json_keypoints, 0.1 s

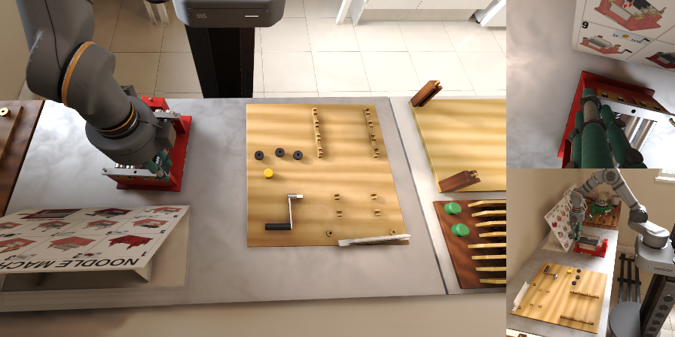R 555 -110 121, 0 0 -100, 82 -57 0, 24. Base. Camera 764 80 632, -37 3 -93, 3 100 2
{"arm": {"points": [555.3, -109.9, 240.6, 536.9, -97.8, 120.6, 573.4, -122.8, 120.6]}, "base": [0.0, 0.0, 0.000]}

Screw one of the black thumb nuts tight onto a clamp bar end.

{"arm": {"points": [555.6, -109.9, 240.6, 545.8, -93.3, 120.6, 564.6, -127.1, 120.6]}, "base": [0.0, -0.1, 0.000]}
